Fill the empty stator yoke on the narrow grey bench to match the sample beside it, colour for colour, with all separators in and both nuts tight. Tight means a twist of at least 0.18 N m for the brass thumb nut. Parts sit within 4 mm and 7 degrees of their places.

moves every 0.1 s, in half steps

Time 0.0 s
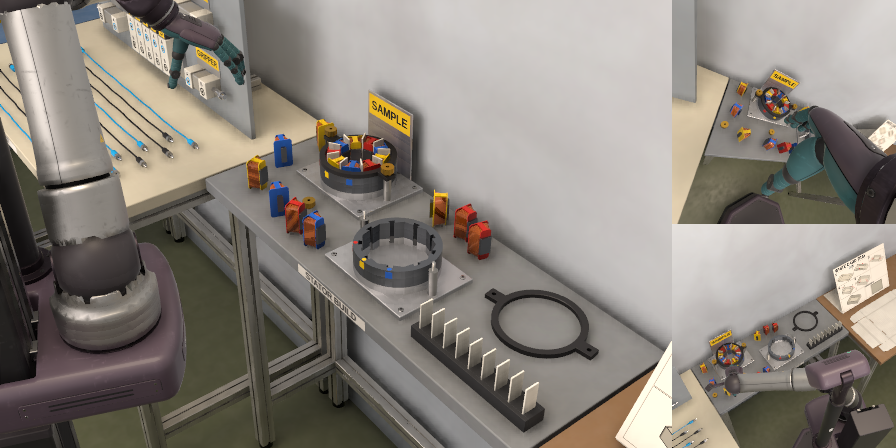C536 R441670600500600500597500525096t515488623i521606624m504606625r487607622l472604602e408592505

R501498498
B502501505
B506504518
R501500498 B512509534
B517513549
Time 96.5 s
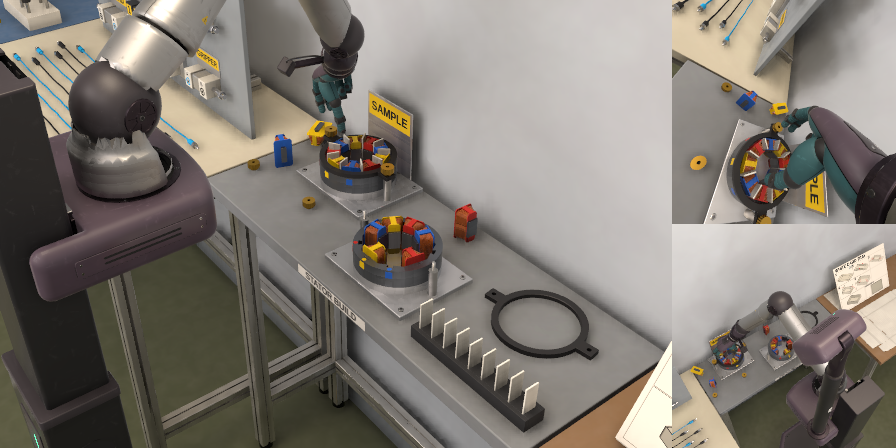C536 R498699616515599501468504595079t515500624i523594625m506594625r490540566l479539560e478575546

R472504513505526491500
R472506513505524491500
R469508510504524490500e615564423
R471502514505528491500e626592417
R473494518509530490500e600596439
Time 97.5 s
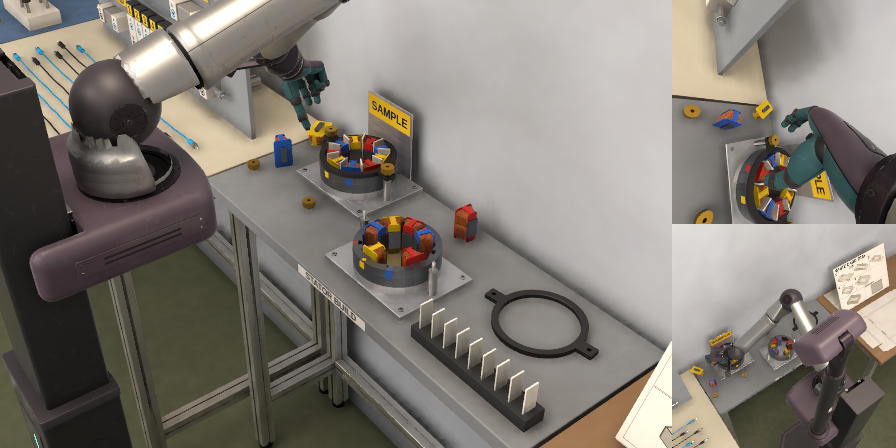C536 R486701625530595501511496599080t515500624i524594625m506594625r490540566l479539560e502597534

R469516574516538485500
R483518582512526489500
R500520581505514494500
R511518580
R514520577501502499500
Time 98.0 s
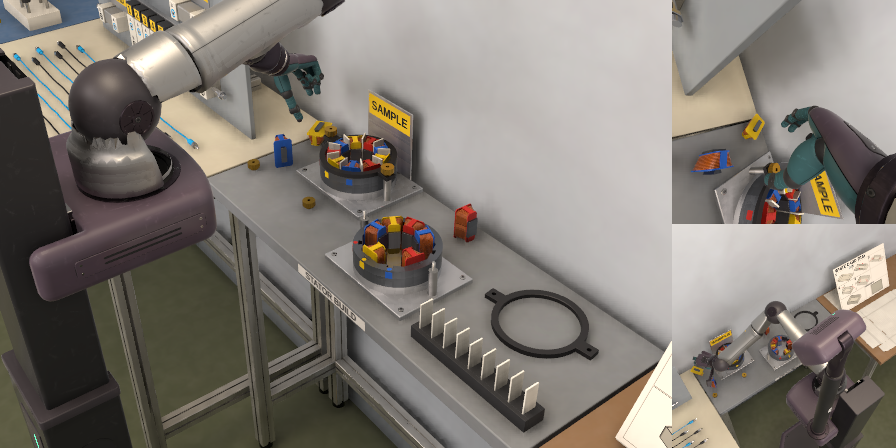C536 R484705643536593501528488595080t515500624i524594625m506594625r490540566l479539560e494608550

R517524574
R515534564e475554537
R514542553e478556531
R512552540e479562529
R510556531
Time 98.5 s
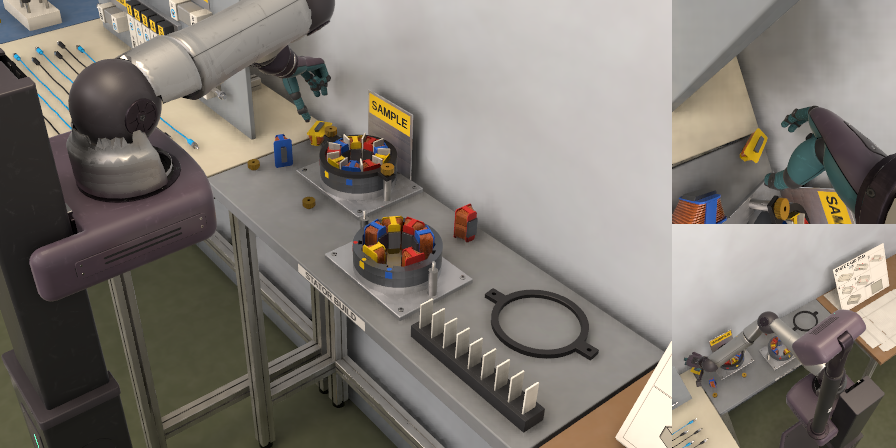C536 R487714657537593501529488595080t515500624i524594625m506594625r490540566l479539560e488619558

R508554521
R507546517
R505532510
hold
hold
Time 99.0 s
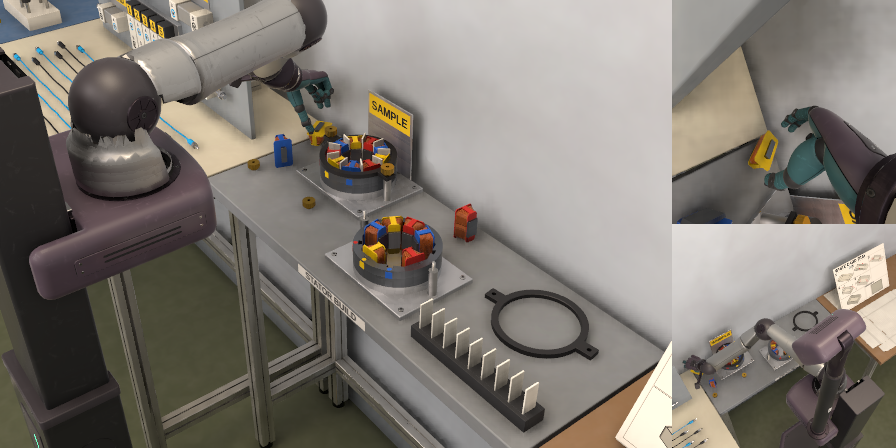C536 R489722661537593502528487595080t515500624i524594625m506594625r490540566l479539560e485627562

hold
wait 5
R501506501500502500500
R503516503500504500500
R503526503
R501530501
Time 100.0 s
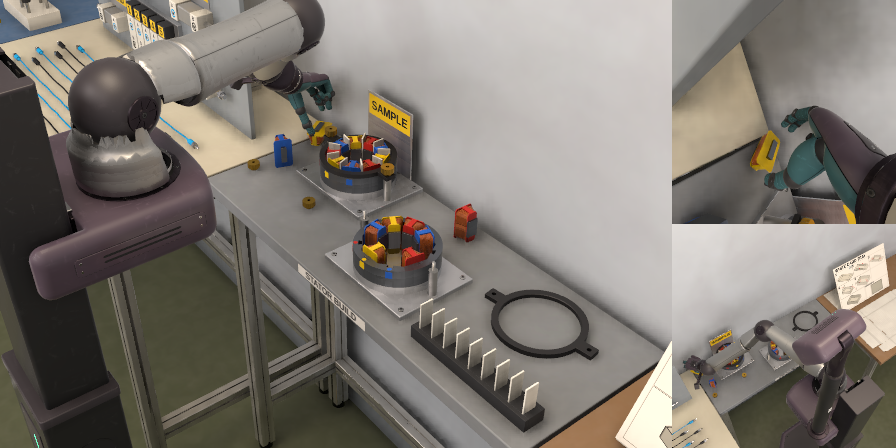C536 R489724661537593501530487595080t515500624i524594625m506594625r490540566l479539560e484629563

R500530500
R501530499
R500530497
R500524497
R497516497
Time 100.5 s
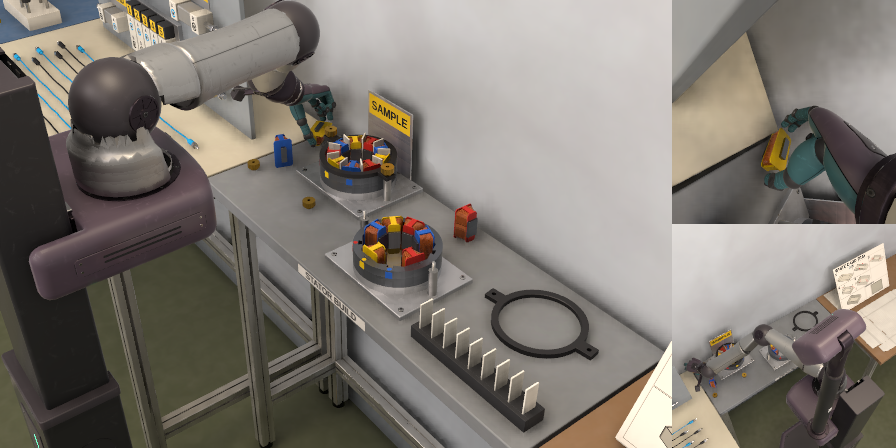C536 R489732662537593501530487595080t515500624i524594625m506594625r490540566l479539560e482634564

hold
R500500497
hold
R501498499500502500500
R500498497
hold
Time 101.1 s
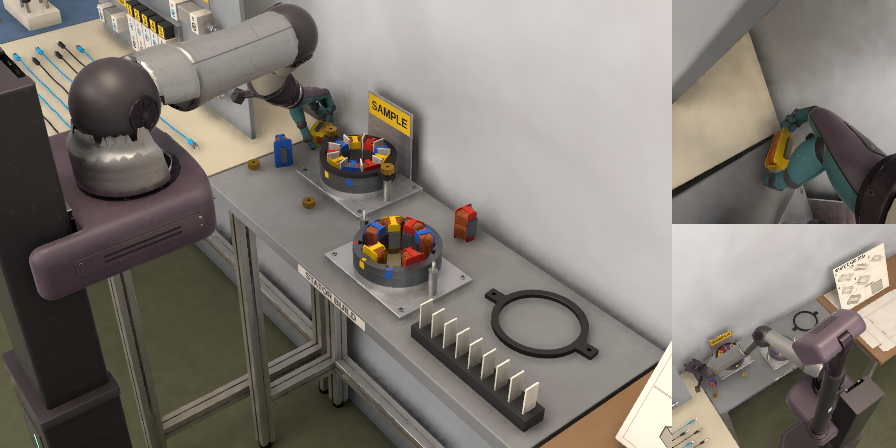C536 R489733662537593501531487594080t515500624i524594625m506594625r490540566l479539560e481635564

hold
R500496497t500507500i500494500m500495500
hold
Rt500507500i500494500m500495500
Rt500506500i500494500m500495500
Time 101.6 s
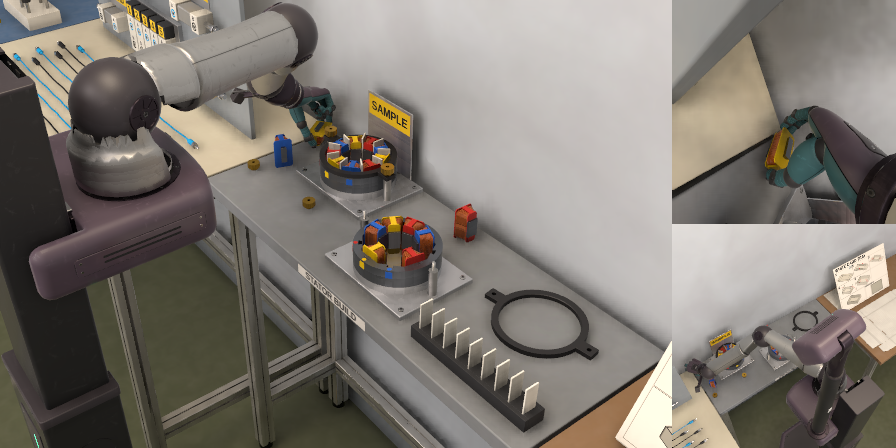C536 R489733662537593500531487594067t515506624i524588625m506589625r490540566l479539560e481635564

Rt500506500i500494500m500495500
Rt500501500i500494500m500495500
Rt500502500i500499500m500499500
Rt500510500i500496500m500497499r500500499l500500499
Rt500519499i499493500m500494499r500500497l500500497
Rt501523498i499490500m500491499l501500497
Rm500490499r500500497
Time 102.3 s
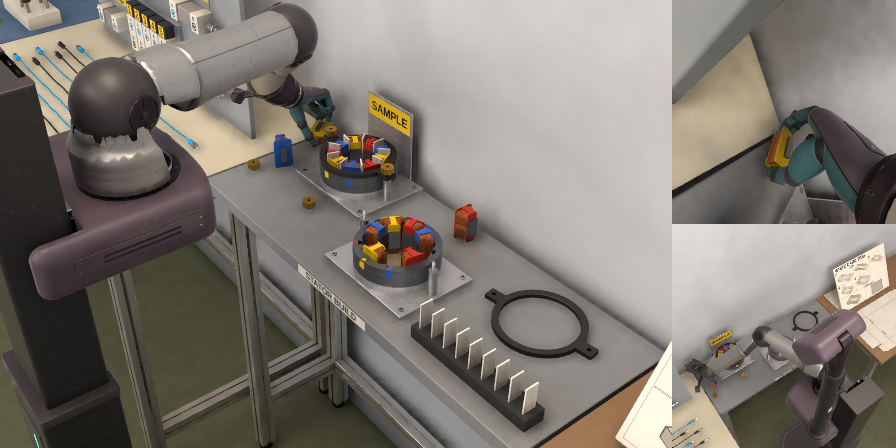C536 R489733662537593500531488594059t515510624i524583625m506585625r490540563l479539557e481635564

Rt502522497i499489499m500489498r500500497l501501498
Rl501500498
Rr500500497l500500498
R500490497r500500497l500500498
R500478494e510494495
R498464493r500501497l500501498
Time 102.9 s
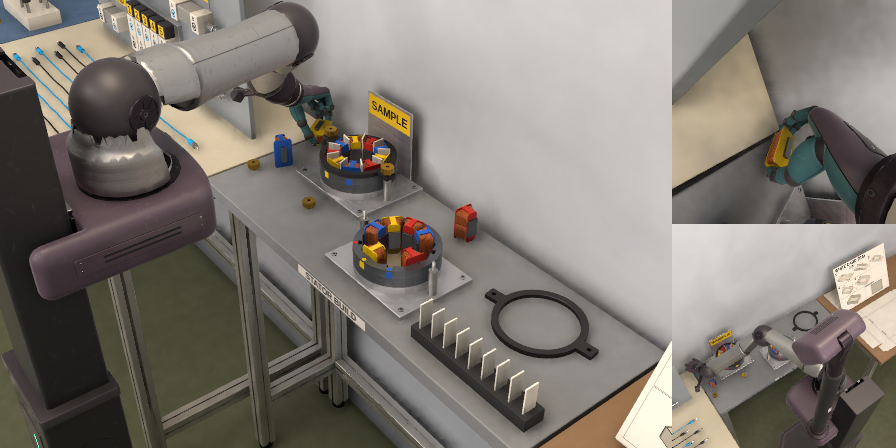C536 R489731662537593500531487594059t516510624i524582625m506585625r491540559l479540554e482634564

R497452489
R493444483
R494440473m500490499r499501499l500501498
R492442464
R490444454
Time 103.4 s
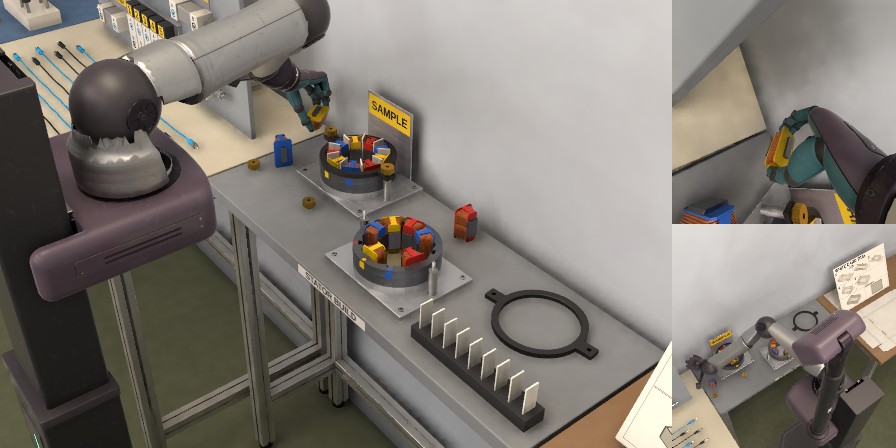C536 R488720657537593501531487594059t516510624i524583625m506585625r490541557l478541551e487625561

R487448445r500502499
R484450440
R479458433e531456463
R475468429500500500500
R471480425
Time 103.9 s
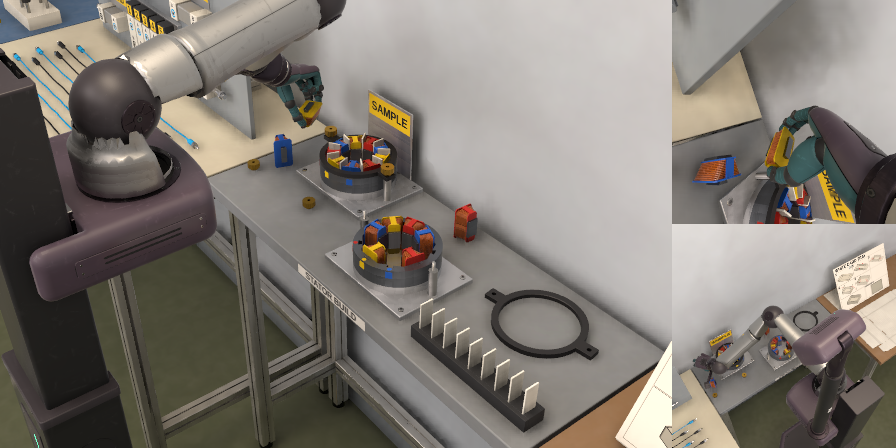C536 R484711644537593501531487594059t516510624i524583625m506585625r490543556l478542551e493614553

R466488421
R465494420
R464498417
R465500420500500506500
R465502420502498515500e534498456
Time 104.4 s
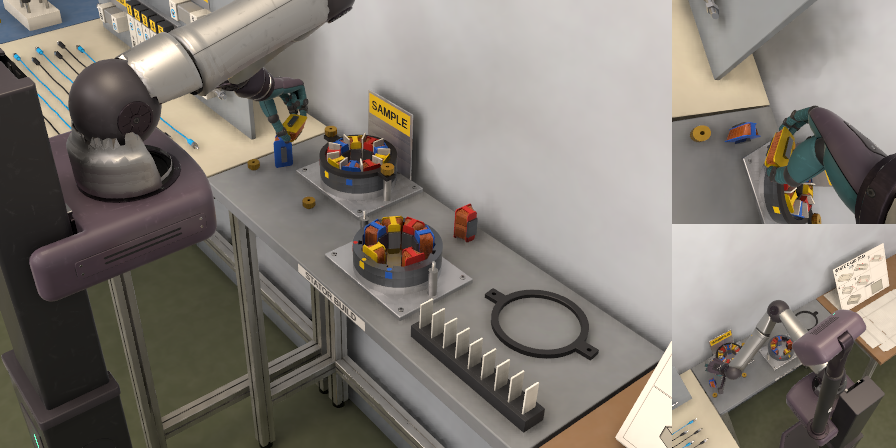C536 R476711627535594502531487594059t516510624i524583625m506585625r490543556l478542551e497610548

R466508427506494532500e550506432
R469516432508490551500e564520407
R474522442511488566500e572536384
R478524450512486573500
R481526456515484576500
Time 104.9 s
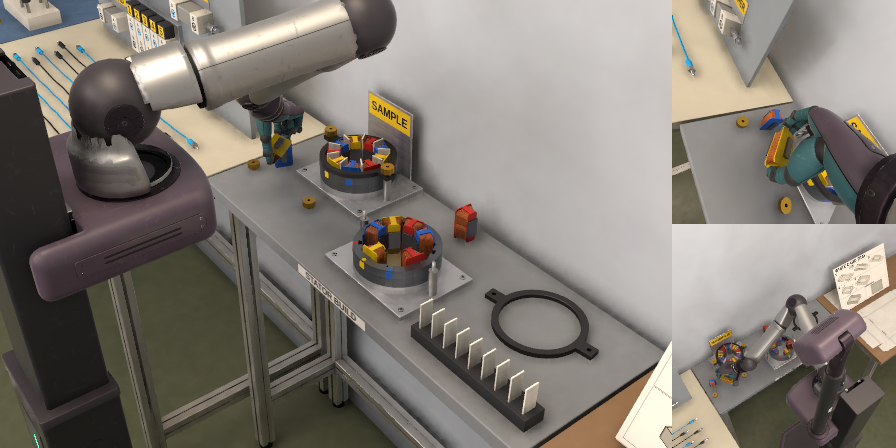C536 R469716615495599509528492596059t516510624i524583625m506585625r490543556l478542551e510615528

R479526460517484577500e550592367
R481528461520484577500e535602378
R481530464521486578500e520590403
R486532468522490571500
R489534477523494558500e499546483
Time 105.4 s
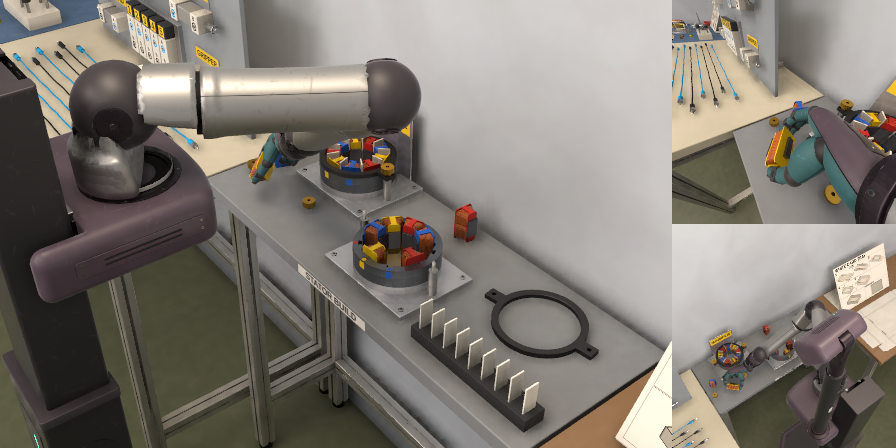C536 R462722607443580518521493597059t515510624i524582625m506585625r490543556l478542551e517632505

R495538485516496539500e496544499
R495538488508496524500e496544499
R497534492e495534506
R497530495e495526509
R499526499
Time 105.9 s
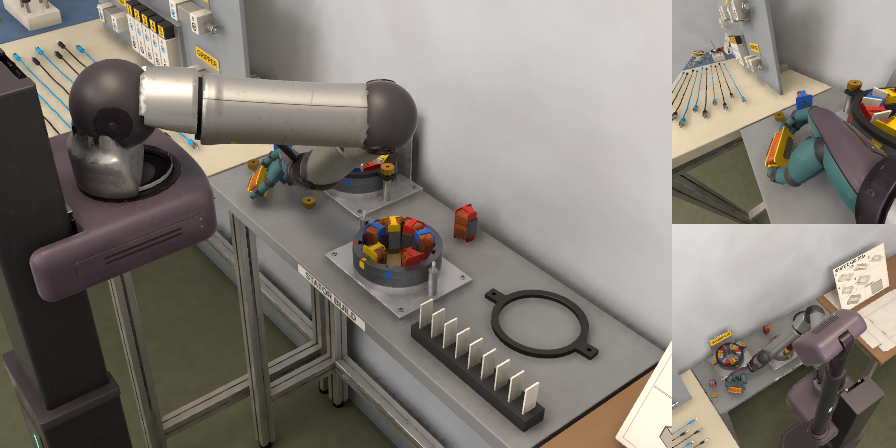C536 R461730606432570521520490597059t515510624i524582625m506585625r490543556l478542551e516640505

R499524499
R501518499
R500510497
hold
hold
hold
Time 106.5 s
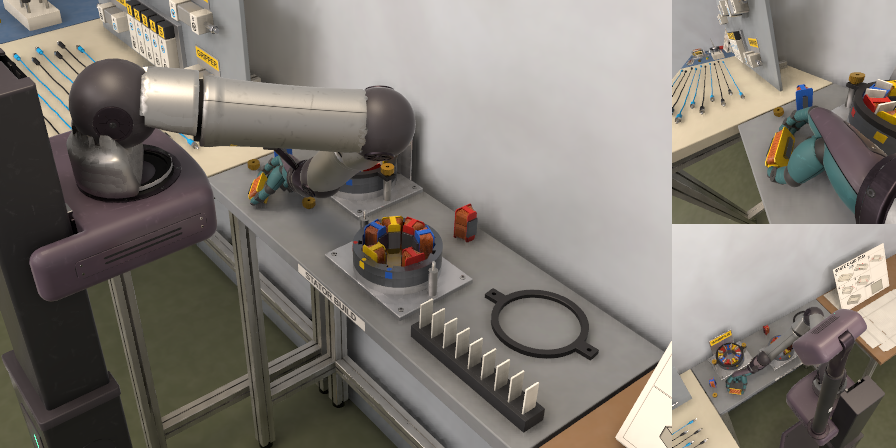C536 R461733606432570521520490597059t515510624i524582625m506585625r490543556l478542551e515643506

hold
hold
R500498500
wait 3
R499500499t501517498i499492499m501493499
Rt500506500i500497500m500497500
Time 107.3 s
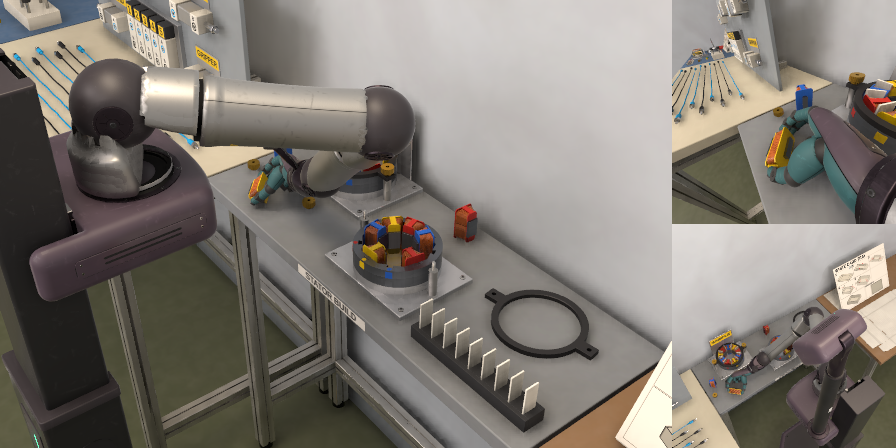C536 R461733606432570521521490597059t515510624i524583625m506585625r490543556l478542551e515643506

Rt500499500i500501500m500501500
Rt500497500i500503500m500503500
Rt500496500i500505500m500505500
Rt500489500i500512500m500512500r500498504l500499504
Rt500491500i500510500m500507500r500499503l500499503
